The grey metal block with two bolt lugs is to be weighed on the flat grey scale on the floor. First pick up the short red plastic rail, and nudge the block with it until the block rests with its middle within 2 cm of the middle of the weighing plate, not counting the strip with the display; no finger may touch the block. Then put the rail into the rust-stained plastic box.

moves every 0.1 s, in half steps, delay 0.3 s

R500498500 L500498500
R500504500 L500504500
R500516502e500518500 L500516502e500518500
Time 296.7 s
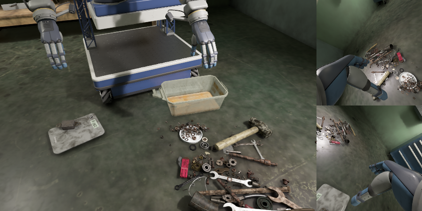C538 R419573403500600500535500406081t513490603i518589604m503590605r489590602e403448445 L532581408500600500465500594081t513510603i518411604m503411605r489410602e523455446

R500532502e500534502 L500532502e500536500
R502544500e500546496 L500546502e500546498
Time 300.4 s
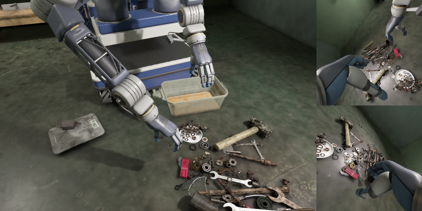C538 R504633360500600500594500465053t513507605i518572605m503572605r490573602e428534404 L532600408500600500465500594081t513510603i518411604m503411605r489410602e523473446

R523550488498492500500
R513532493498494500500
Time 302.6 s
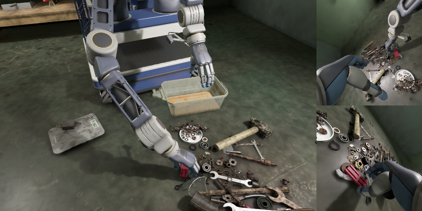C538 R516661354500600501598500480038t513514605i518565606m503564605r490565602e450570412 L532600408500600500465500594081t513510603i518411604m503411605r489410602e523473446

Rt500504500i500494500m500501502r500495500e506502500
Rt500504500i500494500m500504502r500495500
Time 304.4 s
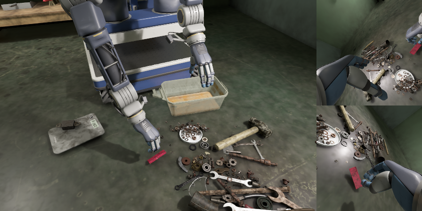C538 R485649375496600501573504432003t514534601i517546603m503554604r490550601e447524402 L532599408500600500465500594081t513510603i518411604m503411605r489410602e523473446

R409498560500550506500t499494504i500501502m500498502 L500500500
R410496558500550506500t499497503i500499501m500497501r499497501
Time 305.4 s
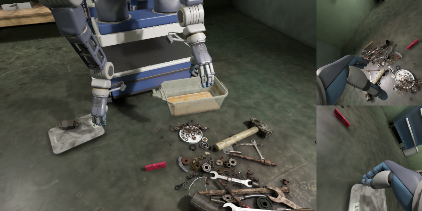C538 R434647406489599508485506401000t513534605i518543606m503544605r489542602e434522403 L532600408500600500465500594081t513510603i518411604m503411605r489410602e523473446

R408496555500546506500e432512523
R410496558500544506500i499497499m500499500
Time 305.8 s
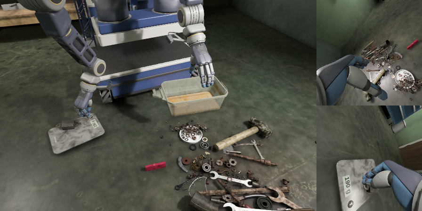C538 R413647419490599512450505414000t512536605i518542606m503543605r489542602e419525406 L532600408500600500465500594081t513510603i518411604m503411605r489410602e523473446

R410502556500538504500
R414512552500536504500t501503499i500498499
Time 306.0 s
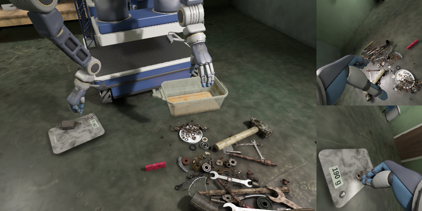C538 R403646426490599513436504423000t512536605i518542606m503543605r489542602e412525409 L532599408500600500465500594081t513510603i518411604m503411605r489410602e523473446

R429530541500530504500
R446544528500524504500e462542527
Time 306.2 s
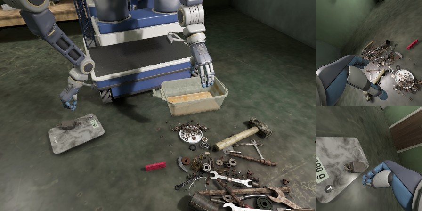C538 R393646432491598515425503434000t512535605i518543606m503543605r489542602e404525413 L532600408500600500465500594081t513510603i518411604m503411605r489410602e523473446

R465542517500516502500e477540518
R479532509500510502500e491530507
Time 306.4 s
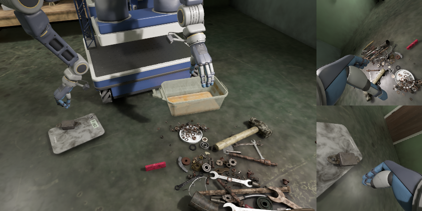C538 R384648437491598516417502444000t512535605i518542605m503543605r489542602e398527416 L532600408500600500465500594081t513510603i518411604m503411605r489410602e523473446

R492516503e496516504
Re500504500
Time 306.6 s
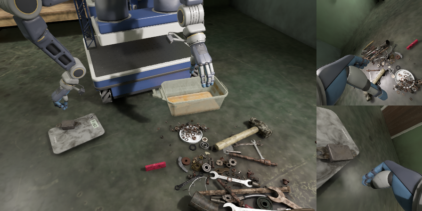C538 R379654440491598516413501451000t512534605i518541605m503543605r489542602e393531419 L532599408500600500465500594081t513510603i518411604m503411605r489410602e523473446

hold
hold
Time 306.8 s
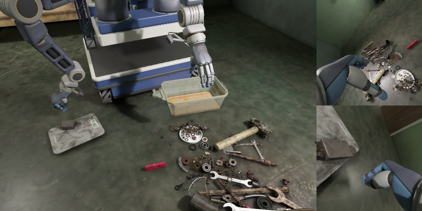C538 R377657441491598517411500454000t512534605i518541605m503543605r489542602e392535420 L532600408500600500465500594081t513510603i518411604m503411605r489410602e523473446

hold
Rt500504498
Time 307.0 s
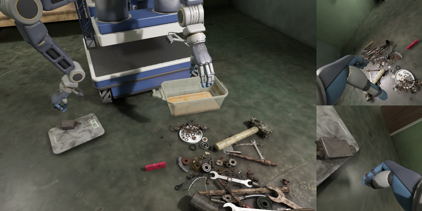C538 R377657441491598517411500454000t512534605i518541605m503543605r489542602e392535421 L532600408500600500465500594081t513510603i518411604m503411605r489410602e523473446

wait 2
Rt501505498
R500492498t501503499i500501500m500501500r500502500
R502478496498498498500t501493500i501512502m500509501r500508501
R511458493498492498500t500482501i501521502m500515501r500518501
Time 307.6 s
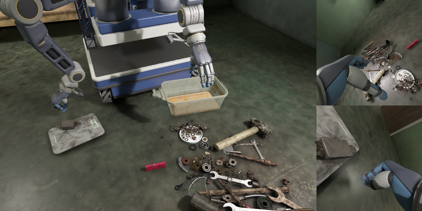C538 R377657441491598517411500454000t511534604i518541605m503543605r489542602e392535420 L532600408500600500465500594081t513510603i518411604m503411605r489410602e523473446

R523440484500488498500t500478500i501524501m500517500r500520500
R542438469498482498500t500483500i500518499m500513500r500514499
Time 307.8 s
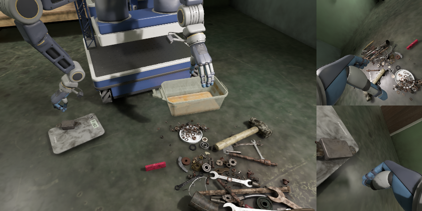C538 R377656440491598517411500454000t511534604i518541605m503543605r489543602e392535420 L532600408500600500465500594081t513510603i518411604m503411605r489410602e523473446

R566452453498478498500i499510498m500510500r500509499
R580470444498476498500r500505500e556472468
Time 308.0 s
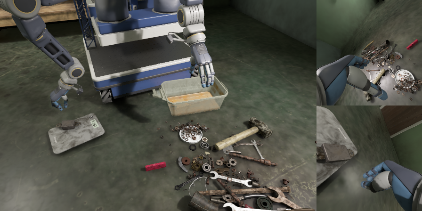C538 R379650439492598516413501450016t512524605i518553608m503553606r489553603e392530420 L532600408500600500465500594081t513510603i518411604m503411605r489410602e523473446

R587488438498474496500i500501499r500503500
R587496436498472496500t501500500i500499500
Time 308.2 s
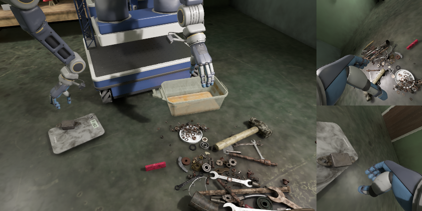C538 R384644435491599515417501444037t512514605i519565607m503561605r489563602e396524418 L532600408500600500465500594081t513510603i518411604m503411605r489410602e523473446

R587498434498470496500i500499500
R587498434496470496500
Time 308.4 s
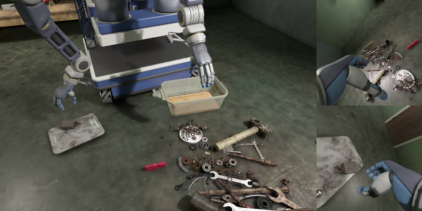C538 R394642429491599513423502436041t512512605i518567606m503565606r489566602e402520414 L532600408500600500465500594081t513510603i518411604m503411605r489410602e523473446

R589498434496468494500e560492480
R587498436498468494500e551490486
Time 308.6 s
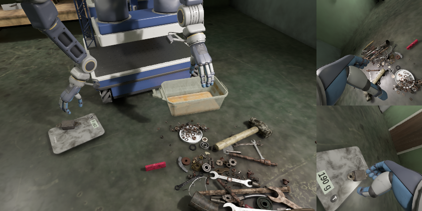C538 R403642421491599512430502428042t512512605i518566606m503566606r489566602e409519411 L532600408500600500465500594081t513510603i518411604m503411605r489410602e523473446

R587498436498468496500
R587498436496466496500
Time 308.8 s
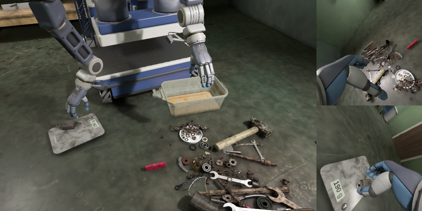C538 R413642414492599510439503421041t513512605i518566606m503566606r489566602e417519408 L532600408500600500465500594081t513510603i518411604m503411605r489410602e523473446

R587498436496466494500
R589496436496466494500
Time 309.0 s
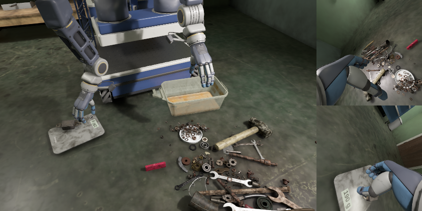C538 R423642407493599508450503414041t513512605i518566606m503566606r489566602e423517406 L532600408500600500465500594081t513510603i518411604m503411605r489410602e523473446

R587496436496468496500
R587498434498468496500
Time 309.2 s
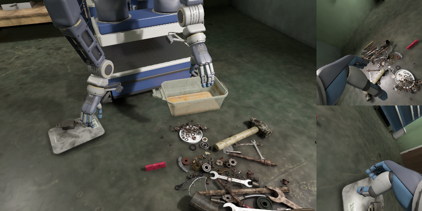C538 R432642400493600506462503408041t513512605i518566606m503566606r489566602e430516404 L532600408500600500465500594081t513510603i518411604m503411605r489410602e523473446

R587498434498468496500e538498499
R587498436496470496500e536500499
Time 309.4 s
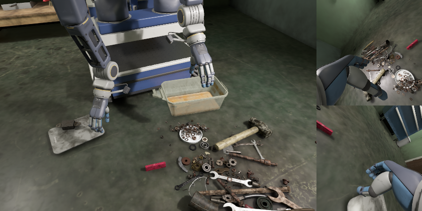C538 R442641393495600504474503404041t513512605i518566606m503566606r489566602e436515404 L532600408500600500465500594081t513510603i518411604m503411605r489410602e523473446

R587498436496472494500
R587502436498474496500
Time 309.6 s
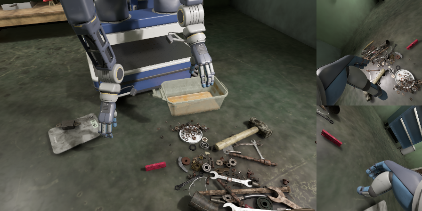C538 R452641385496600503486503401041t513512605i518566606m503566606r489566602e442514403 L532600408500600500465500594081t513510603i518411604m503411605r489410602e523473446

R583510440498476496500
R576520443498478496500
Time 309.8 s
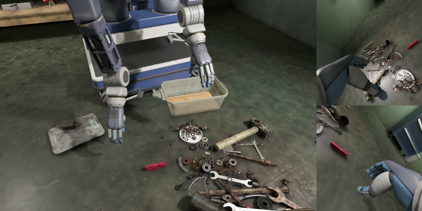C538 R462641378497600502497502400041t513512605i518566606m503566606r489566602e446514403 L532599408500600500465500594081t513510603i518411604m503411605r489410602e523473446

R564534453498480498500
R549540465498484498500
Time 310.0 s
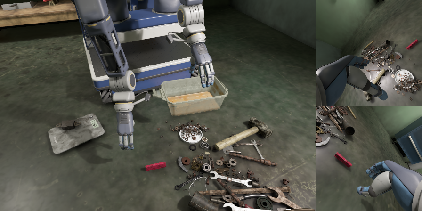C538 R471642371498600501507501400041t513512605i518566606m503566606r489566602e451515403 L532600408500600500465500594081t513510603i518411604m503411605r489410602e523473446

R530534476498490498500
R517522487
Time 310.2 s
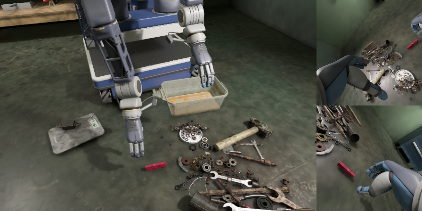C538 R479645365499600501515501401041t513512605i518566606m503566606r489566602e455518403 L532600408500600500465500594081t513510603i518411604m503411605r489410602e523473446

hold
R502500500
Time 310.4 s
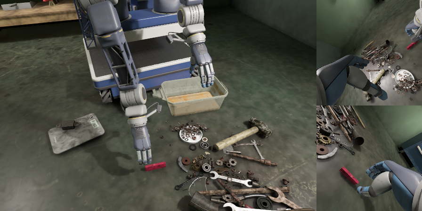C538 R484650362500600500520500402041t513512605i518566606m503566606r489566602e458524403 L532600408500600500465500594081t513510603i518411604m503411605r489410602e523473446

R500498500
hold
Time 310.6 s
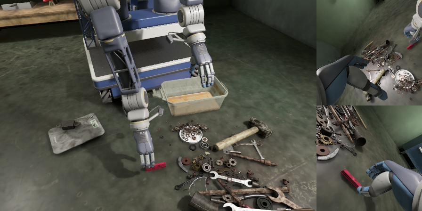C538 R485652361500600500521500402041t513512605i518566606m503566606r489566602e459528403 L532600408500600500465500594081t513510603i518411604m503411605r489410602e523473446

R498502500t500505500i500494500m500494500r500495500
R500510500
R500520500t500505500i500494500m500494500r500495500
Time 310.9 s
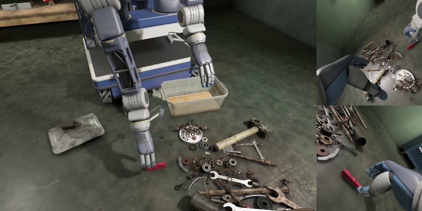C538 R486652361500600500521500402041t513512605i518566606m503566606r489566602e459528403 L532600408500600500465500594081t513510603i518411604m503411605r489410602e523473446

R500532500500498500500t500505500i500494500m500494500r500495500
R500540500t500504500i500494500m500494500r500495500
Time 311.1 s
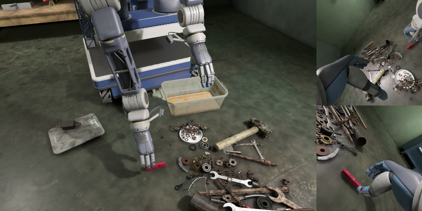C538 R485653360500600500521500402037t513514605i518563606m503563606r489564602e459528403 L532600408500600500465500594081t513510603i518411604m503411605r489410602e523473446

R500540500t500504500i500494500m500494500r500495500
R500534500t500505500i500494500m500494500r500495500
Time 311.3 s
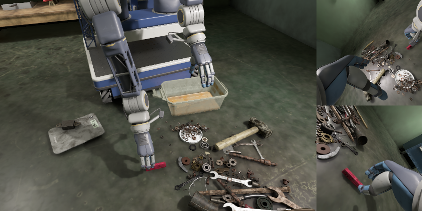C538 R485655360500600500521500402030t513517605i518560606m503559606r489561602e459531403 L532600408500600500465500594081t513510603i518411604m503411605r489410602e523473446

R500526500t500505500i500494500m500494500r500495500
R500516500t500505500i500494500m500494500r500495500
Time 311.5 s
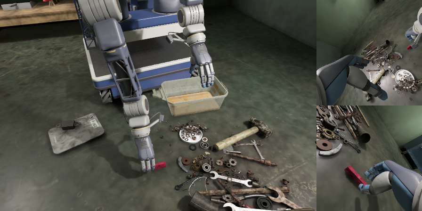C538 R485660360500600500522500402024t513519605i518556606m503556606r489558602e459535403 L532600408500600500465500594081t513510603i518411604m503411605r489410602e523473446

Rt500505500i500493500m500494500r500495500
R500498498t500505500i500493500m500494500r500495500
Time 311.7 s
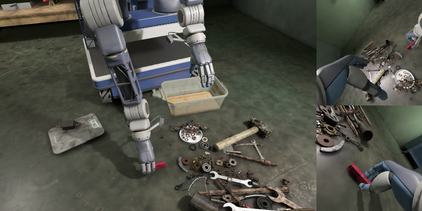C538 R485664360500600500522500402018t513522605i518552606m503552606r489555602e459539403 L532600408500600500465500594081t513510603i518411604m503411605r489410602e523473446

Rt500505499i500494499m500494499r500495500
Rt500503499i500496499m500498499r500491500
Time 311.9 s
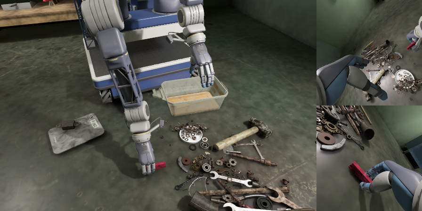C538 R485666361500600500522500402011t513525605i518549606m503548606r489552602e459542403 L532600408500600500465500594081t513510603i518411604m503411605r489410602e523473446

Rt500510497i499494497m501498498r500490500
Rt501516494i499492496m501497497
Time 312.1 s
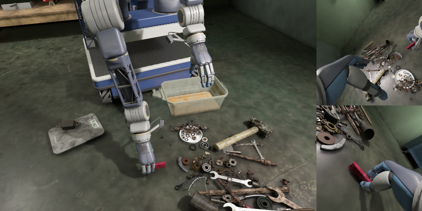C538 R485666360500600500522500402006t513527605i518546606m503545606r489549602e459542403 L532600408500600500465500594081t513510603i518411604m503411605r489410602e523473446

R500490500t502519493i499490495m501495497
R500478502t502517494i499490496
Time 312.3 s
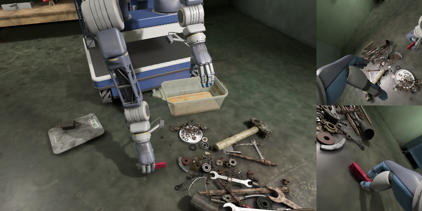C538 R485666360500600500522500402006t513526605i518544606m503544606r489544603e459542403 L532600408500600500465500594081t513510603i518411604m503411605r489410602e523473446

R498458504498504500500i499489496e494460496
R494438506500510500500e498438496
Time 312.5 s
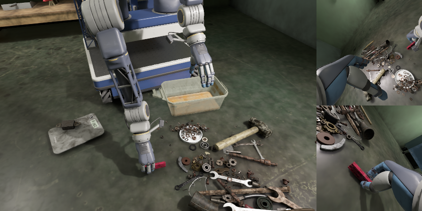C538 R485666360500600500522500402004t513528604i518545605m504545605r489539603e459542403 L532600408500600500465500594081t513510603i518411604m503411605r489410602e523473446

R479430514500514500500e494428498 Le500500498
R455438533500518500500e480430499
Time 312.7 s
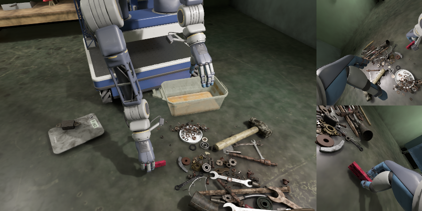C538 R485663361500600500522500402004t513529604i518545606m504545605r489539603e459540403 L532600408500600500465500594081t513510603i518411604m503411605r489410602e523473446

R434456551500522500500e462446499
R422474558500524500500e450466498
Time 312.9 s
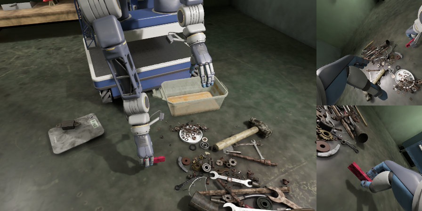C538 R484655361500600500517499401004t513529604i518544606m504545605r489539602e459533403 L532599408500600500465500594081t513510603i518411604m503411605r489410602e523473446

R413490564500526500500e446486498
R411494566500528500500e444498500
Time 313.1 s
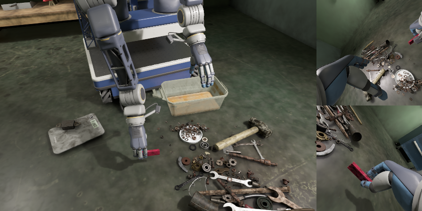C538 R478649366500600499510499400004t513529604i519544606m504545605r489538602e457526402 L532600408500600500465500594081t513510603i518411604m503411605r489410602e523473446

R413498568500530500500
R413494564500532500500
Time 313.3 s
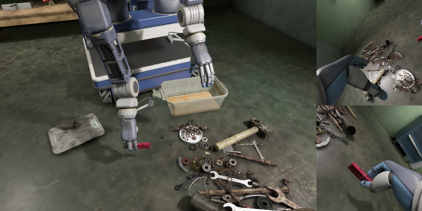C538 R469647372500600499500499400004t513529604i519544606m504545605r489538602e451522402 L532599408500600500465500594081t513510603i518411604m503411605r489410602e523473447

R413494566502532500500
R411496566502532500500
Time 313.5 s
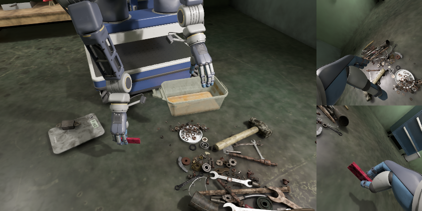C538 R459647380500600499489499401004t513529604i519544606m504545605r489538602e445521402 L532600408500600500465500594081t513510603i518411604m503411605r489410602e523473446

R411496566500532500500
R413496566500534500500e433512513
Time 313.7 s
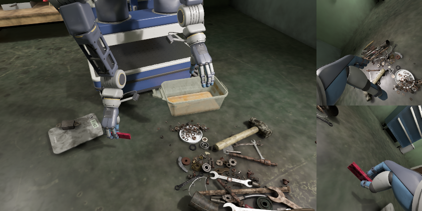C538 R450646387500600499477499403004t513529604i519544606m504545605r489538602e439521403 L532600408500600500465500594081t513510603i518411604m503411605r489410602e523473446

R413496566500534502500e427510517
R411496564500534502500e432510519
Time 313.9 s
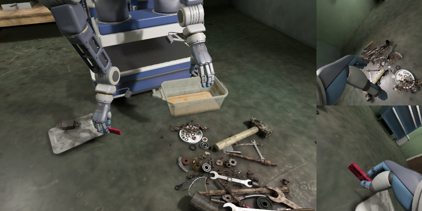C538 R440646394501600500465500406004t513529604i519544606m504545605r489538602e433521403 L532600408500600500465500594081t513510603i518411604m503411605r489410602e523473446

R413496566500532500500e430506523
R413494566500532500500
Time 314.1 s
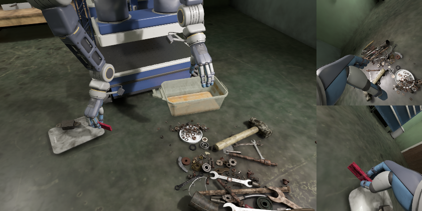C538 R430646401500600500453500412004t513529604i519544606m504545605r489538602e425523405 L532599408500600500465500594081t513510603i518411604m503411605r489410602e523473446

R413494566500532500500
R411494566500532500500
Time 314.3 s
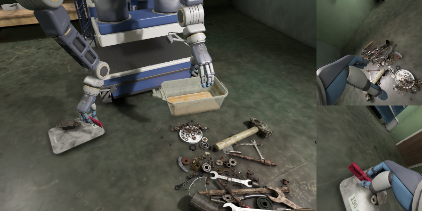C538 R421645409500600500442500418004t513529604i519544606m504545605r489538602e418524407 L532599408500600500465500594081t513510603i518411604m503411605r489410602e523473446

R411496564500530500500t503516494i498489495
R413496564500528500500
